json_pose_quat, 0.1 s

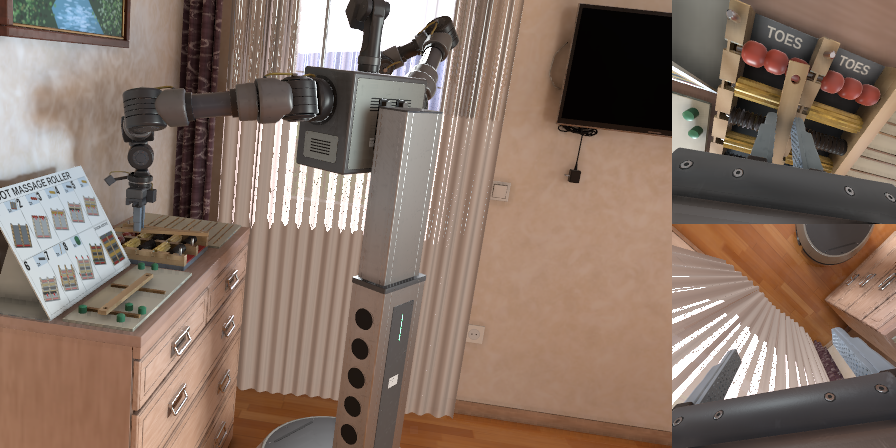R 345 -452 347, 0 0 -100, 0 100 0, 110. L 499 425 87, 0 0 -100, 64 -77 0, 19. Base. Camera -1060 1475 601, 60 -76 -24, -76 -64 11
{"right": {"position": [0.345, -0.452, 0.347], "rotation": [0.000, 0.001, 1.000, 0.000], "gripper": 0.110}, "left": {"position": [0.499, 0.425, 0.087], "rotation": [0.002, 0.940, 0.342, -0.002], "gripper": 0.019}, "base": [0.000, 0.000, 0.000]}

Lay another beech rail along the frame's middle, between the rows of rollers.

{"right": {"position": [0.344, -0.451, 0.347]}, "left": {"position": [0.532, 0.423, 0.086], "rotation": [0.003, 0.953, 0.302, 0.002], "gripper": 0.000}}
